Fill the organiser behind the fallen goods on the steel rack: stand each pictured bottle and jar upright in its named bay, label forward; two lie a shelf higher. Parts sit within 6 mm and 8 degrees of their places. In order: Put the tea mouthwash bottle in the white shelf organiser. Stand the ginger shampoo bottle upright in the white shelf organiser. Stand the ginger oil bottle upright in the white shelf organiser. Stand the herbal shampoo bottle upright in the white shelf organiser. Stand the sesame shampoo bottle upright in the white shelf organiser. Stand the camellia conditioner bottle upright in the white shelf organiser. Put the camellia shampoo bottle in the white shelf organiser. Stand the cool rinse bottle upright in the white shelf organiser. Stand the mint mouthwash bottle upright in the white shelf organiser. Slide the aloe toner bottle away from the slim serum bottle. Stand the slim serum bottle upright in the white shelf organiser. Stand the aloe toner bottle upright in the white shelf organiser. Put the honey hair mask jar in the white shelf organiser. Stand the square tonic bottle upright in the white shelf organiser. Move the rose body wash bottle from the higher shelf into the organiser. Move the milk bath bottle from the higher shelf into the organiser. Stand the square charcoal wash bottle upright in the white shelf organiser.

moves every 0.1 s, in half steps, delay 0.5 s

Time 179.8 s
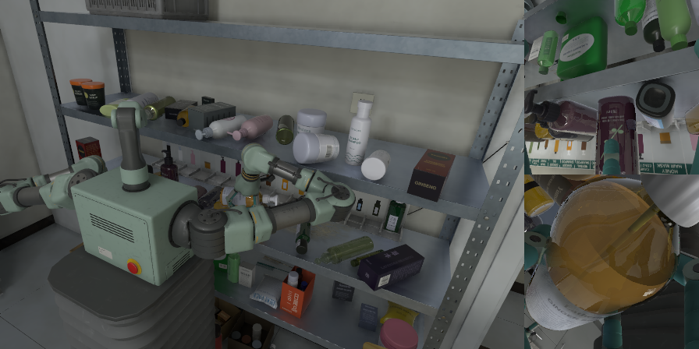C527 R494656499486592537496537407066t500441646i520519644m469519645e561619444 L371689541542585531414527544142t500582647i571459647m429459647e294651477

R536488591546484441500
R534490594541488437500
R534494601532494433500
R537502604523498434500
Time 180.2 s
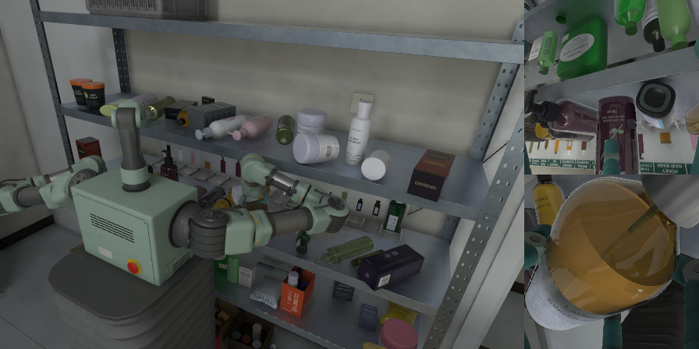C527 R503659516504578562527559424066t500442646i520519644m468519645e560631447 L371689541542585531414527544142t500582647i571459647m429459647e294651477

R542512607512502436500
R547522606501504440500
R552532604491506444500
R555538603484508450500
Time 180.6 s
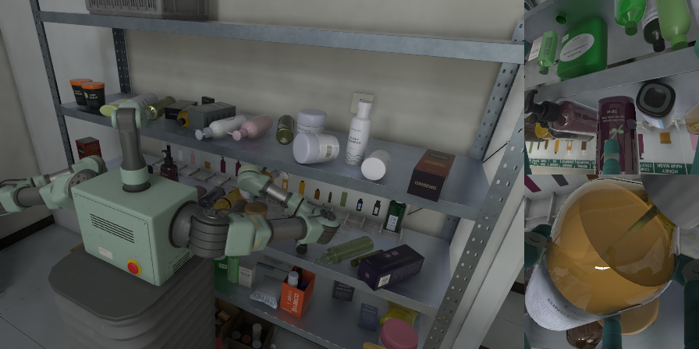C527 R510658534521555581557561444066t500442646i519519644m468519645e556645451 L372689541542585531414527544142t500582647i571459647m429459647e294651477

R558542600480510455500
R559542596478510458500
R560540590480508466500
R559534583482506471500
